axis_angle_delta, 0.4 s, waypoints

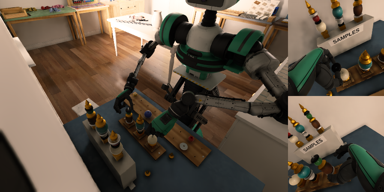R 480 -132 82, 32 88 -34, 94 -35 -1, 57, tips 15 11 125, 24 83 125, 6 82 125, -10 40 66, -21 39 60. L 497 113 145, 2 -27 -96, -100 0 -2, 15, tips 18 -26 107, 18 -68 107, 6 -45 62, -10 -43 56, -22 -42 51. Base. Camera 797 381 702, -50 -56 -66, -75 66 1

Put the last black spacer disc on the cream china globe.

right position: 0.0 0.0 0.0; gripper: 5.7; thumb: 0.0 0.0 0.0; middle: 0.0 0.0 0.0; ring: 0.0 0.0 0.0; little: 0.0 0.0 0.0
left position: 0.1 -0.4 -0.7; rotation: 0.34 -0.57 0.75 0.1; gripper: 0.0; thumb: 0.1 -1.4 -0.6; index: 0.2 1.3 -0.6; middle: 0.0 0.0 0.0; ring: 0.0 0.1 0.0; little: 0.0 0.0 0.0
base: 0.0 0.0 0.0
